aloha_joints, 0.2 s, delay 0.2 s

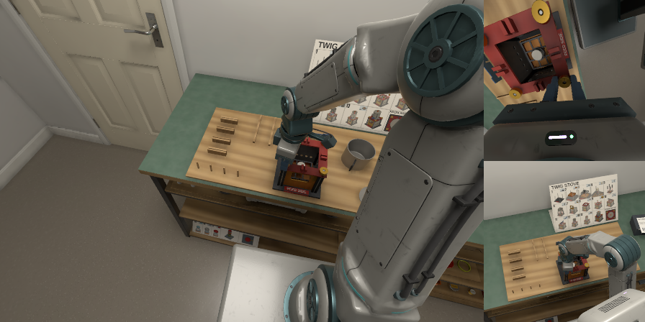R joints -4 14 16 129 -6 38 128, 410 116 145, 0 0 -100, -97 24 0, 24. Torso joints 529. Camera -6 164 710, 57 11 -81, 19 -98 0
[-0.064, 0.238, 0.282, 2.246, -0.108, 0.670, 2.233, 0.22, 0.529]

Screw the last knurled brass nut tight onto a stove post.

[-0.158, 0.232, 0.175, 2.252, -0.071, 0.653, 2.715, 0.35, 0.529]
